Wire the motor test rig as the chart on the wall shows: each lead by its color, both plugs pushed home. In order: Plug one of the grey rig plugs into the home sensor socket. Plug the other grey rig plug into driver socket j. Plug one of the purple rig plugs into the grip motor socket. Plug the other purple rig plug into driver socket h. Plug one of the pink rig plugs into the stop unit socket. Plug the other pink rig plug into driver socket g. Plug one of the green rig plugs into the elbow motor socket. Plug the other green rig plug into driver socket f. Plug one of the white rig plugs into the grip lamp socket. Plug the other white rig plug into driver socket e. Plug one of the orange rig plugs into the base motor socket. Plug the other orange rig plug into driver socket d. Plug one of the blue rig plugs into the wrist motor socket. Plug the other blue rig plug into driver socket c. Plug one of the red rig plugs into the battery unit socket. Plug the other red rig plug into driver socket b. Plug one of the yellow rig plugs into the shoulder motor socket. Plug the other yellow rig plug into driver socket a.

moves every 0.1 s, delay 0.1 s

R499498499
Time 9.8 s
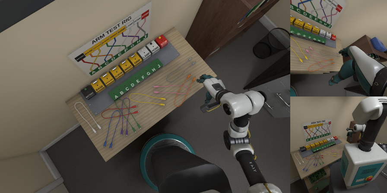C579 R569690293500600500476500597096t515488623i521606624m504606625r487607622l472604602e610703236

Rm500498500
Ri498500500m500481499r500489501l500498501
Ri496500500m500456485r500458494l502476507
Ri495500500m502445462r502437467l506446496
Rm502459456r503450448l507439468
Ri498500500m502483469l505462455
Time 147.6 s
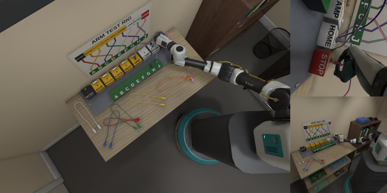C579 R528754407505545589401492509002t519534607i519556608m507545563r490543556l478542551e621724329

R507498492
R505497495
R503499497
R502500498
R501501498
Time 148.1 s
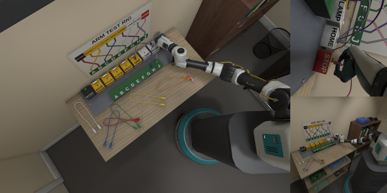C579 R530755405504545589401492509002t519534607i519556608m507545563r490543556l478542551e624725329

R501502499
hold
Ri501494497
Rt500507497i501493496
Rt501508496
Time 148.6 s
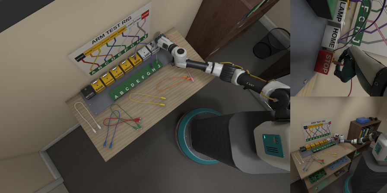C579 R530755405504545589401492509002t518534607i519556608m507545563r490543556l478542551e624725329

Rt501509496i502491495
Rt501510495
Rt501511495i502490494
R501501499500500498500t502516491i503485490
R500502498500500496500t503520488i504482487
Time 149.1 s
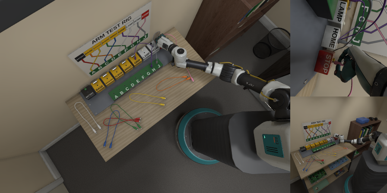C579 R530756405505545589401492509001t518535606i519556607m507545563r490543556l478542551e624725329

R500504498i504481487
R501506499500500500500t503520488
R502508499500500502500
R502510499500500503500
R502511499
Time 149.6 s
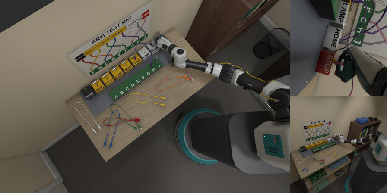C579 R529757405504544590401492509001t517535606i519556608m507545563r490543556l478542551e623725328

hold
hold
R501504499499500498500
R501503499
R501502499500501498500
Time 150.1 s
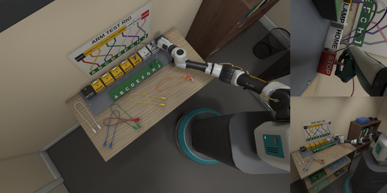C579 R529758405504545589401493508001t516535606i519556608m507545563r490543556l478542551e623725328

R501502499
hold
hold
R501500500t502511495i502489494
R501498499t500500499i500499500
R500496494t500498500i500502500
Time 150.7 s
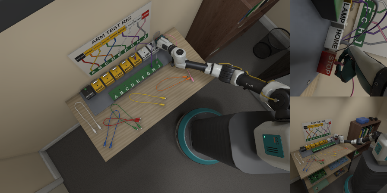C579 R529757404505545589401493509001t517534606i519556608m507545563r490543556l478542551e623725328

R500493487t500496501i500504500
R500487479t500492501i499509499m500499503r500499502l500499501
R501481473500500500500t501495500i499508500m500499507r500497503l501497503
R505475466496503498500t501498499i499505500m500498507r500498506l500499504
R511472461491506495500m499500506r500499504l500499503
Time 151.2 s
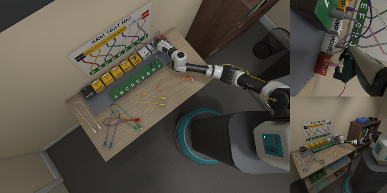C579 R530751394507546588401495511012t517527607i518566608m507543569r490540559l478540554e627728326

R514477461485508491500t500501500m499500505r500500503l500501504
R516486464479508487500r500500502l501499504
R517493467475506485500m500500502r500500502l501499504
R518497470474503484500r500500502
R517499473473500485500r500500502
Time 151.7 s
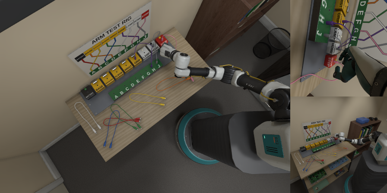C579 R538746375527570566404521518012t517528607i518566608m506543574r490540564l479539559e624726328

R516500476473497486500r500500502
R515501479474494487500
R515503480474492489500
R514503481475490491500
R514503482475488492500
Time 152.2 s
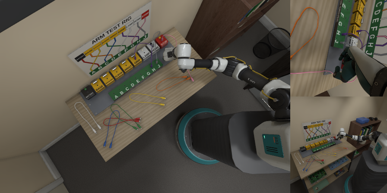C579 R546749363538586535410543491011t517528607i518566608m506543574r490540566l479539559e625716338

R514503482474486493500
R513504483474484495500
R513504483474482497500
R513504484475482498500
R513504485475482500500
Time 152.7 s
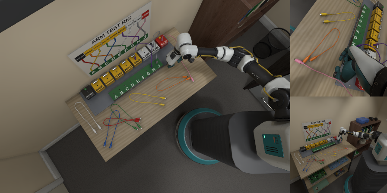C579 R553752353540591508424538448011t517528607i518566608m506543574r490540566l479539559e628706346

R512505485475481502500
R511504486476480503500
R511504486477480504500
R509503488482484504500
R507502490487489504500
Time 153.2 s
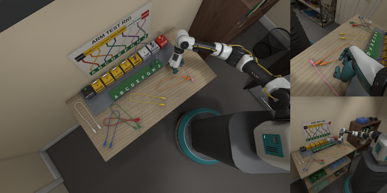C579 R558756345536592484446507416011t517528607i518566608m506543574r490540566l479539559e625706345

R505500493493494502500
R504499495497497501500
R503498497499499500500
hold
hold
hold
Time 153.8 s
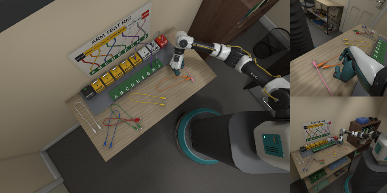C579 R559756343535591480451500413011t517528607i518566608m506543574r490540566l479539559e624707345

B502502497
B507508486
B515517472
B523525458
B529532445
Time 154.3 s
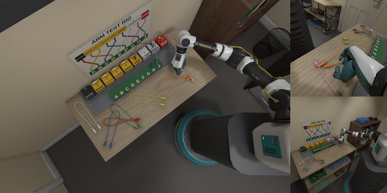C579 R563756344534591478445500417011t517528607i518566608m506543574r490540566l479539559e627706341

B535538435
B539542429
B542544425
B541543425
B539540429
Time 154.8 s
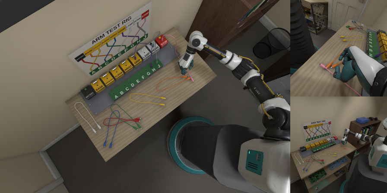C579 R572756342527591470425500433011t517528607i518566608m506543574r490540566l479539559e635706323

B536537434
B530532444
R501499499 B523526456
B515517471
B507508486
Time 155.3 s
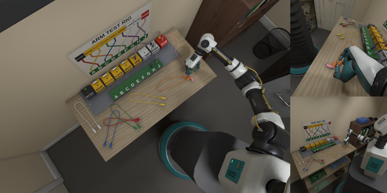C579 R579756340521591465414500448011t517528607i518566608m506543574r490540566l479539559e637707310

hold
hold
hold
hold
hold
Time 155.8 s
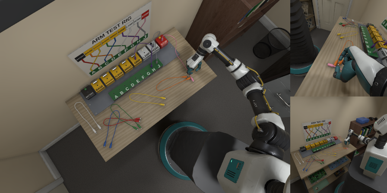C579 R581756341521591465414500449011t517528607i518566608m506543574r490540566l479539559e638707309

hold
hold
hold
R500504498
R499510496
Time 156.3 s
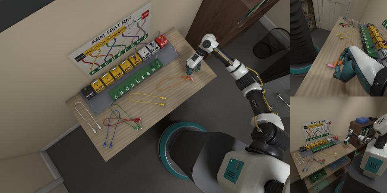C579 R580757341521591465414500449011t517528607i518566608m506543574r490540566l479539559e637707309

R499513496
R501510496
R501507497
R501503497
hold
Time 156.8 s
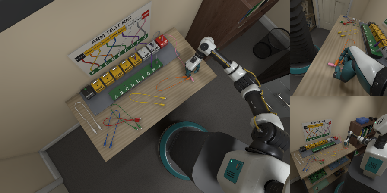C579 R580762339521591465414500449011t517528607i518566608m506543574r490540566l479539559e636710308

hold
hold
R503511490501496501500
R506523482502492502500
R508527483
R508521493
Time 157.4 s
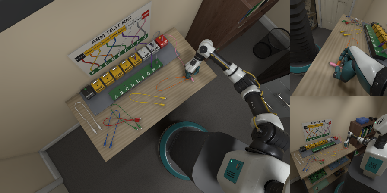C579 R582769335522592468418500443011t517528607i518566608m506543574r490540566l479539559e638713305

R510512502
R512504506
R515500509
R515501509
R509504505
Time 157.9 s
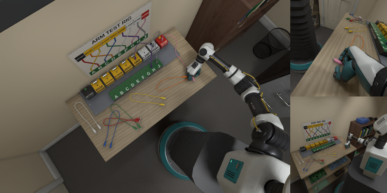C579 R588774338522592468418499443011t517528607i518566608m506543574r490540566l479539559e638713305

R502507500
R499506497
R499505497500499499500t500505500i500495500
R499504497t499504501i500496501
Ri500496501
